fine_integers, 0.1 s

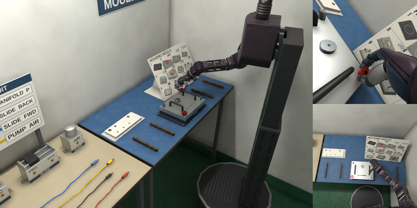R 459 -115 81, 2 1 -100, 99 10 2, 19, tips 12 22 104, 20 51 104, 5 57 105, -8 36 47, -18 35 42. Base. Camera 1 1423 1070, 32 -76 -57, -92 -38 0
45904,-11454,8105,20963,23294,282,1920,1241,2234,10395,2027,5115,10442,535,5715,10516,-837,3590,4651,-1812,3510,4249,0,0,0

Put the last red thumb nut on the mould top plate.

45944,-11534,8080,23928,20091,205,408,1683,6085,8390,1770,3796,9933,361,3074,9089,-892,3557,4673,-1779,3511,4258,16,8,-1
